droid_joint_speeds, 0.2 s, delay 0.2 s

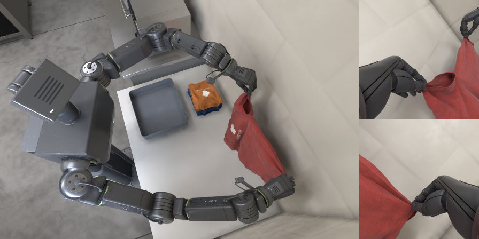R joints 57 15 -10 62 -127 45 149, 776 -191 463, 61 29 -74, 66 32 67, 0, tips 13 37 104, 17 42 105, 3 41 107, -10 38 103, -23 40 92. L joints 91 40 -73 88 65 -49 26, 677 115 542, 39 -20 -90, -80 41 -44, 0, tips 14 -38 105, 19 -45 106, 2 -39 106, -10 -38 102, -23 -40 91. Torso joints 899. Base. Camera 441 -277 1208, -4 40 -92, 100 -1 -5

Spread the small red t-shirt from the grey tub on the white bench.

[0.00, 0.00, 0.00, -0.01, 0.00, 0.00, -0.01, 1.00, 0.000, 0.000, 0.000, 0.000, 0.000, 0.000, 0.000, 0.000, 0.000, 0.000, 0.000, 0.000, 0.000, 0.000, 0.000, 0.00, 0.00, 0.00, 0.00, 0.00, 0.00, 0.00, 1.00, 0.000, 0.000, 0.000, 0.000, 0.000, 0.000, 0.000, 0.000, 0.000, 0.000, 0.000, 0.000, 0.000, 0.000, 0.000, 0.000, 0.000, 0.000, 0.00]
